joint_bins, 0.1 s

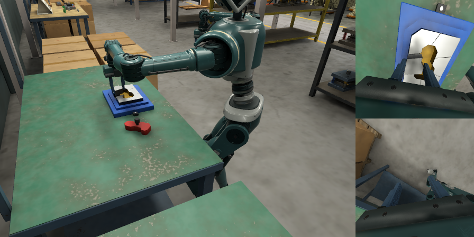R joints 97 95 -92 120 -88 95 -74, 322 -429 138, 0 -1 -100, -99 -16 0, 70. L joints 83 39 -84 82 -96 90 2, 535 221 84, -1 0 -100, -65 -76 1, 43. Torso joints 409. Base. Camera -203 1137 632, 34 -77 -54, -91 -41 1

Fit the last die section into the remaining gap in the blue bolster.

128 128 128 128 128 128 128 163 127 128 128 127 128 127 127 77 128 128 128 128
